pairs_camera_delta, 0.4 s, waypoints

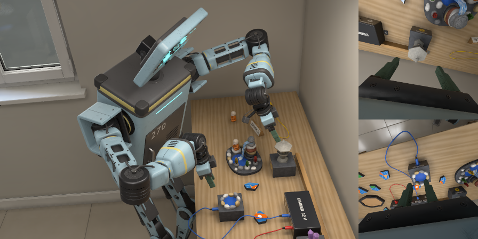R 126 238 1672, 35 75 56, -1 -60 80, 30. L 405 51 1824, 48 70 53, -1 -60 80, 95. Base. Camera 1398, -10 -79 -60

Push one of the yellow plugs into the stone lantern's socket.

R: position x=+0 y=+0 z=+0 | L: position x=+46 y=+69 z=+46 rotation rx=-0.4 ry=+0.3 rz=+0.5 | base forward=+0 left=+0 turn_left=+0.0
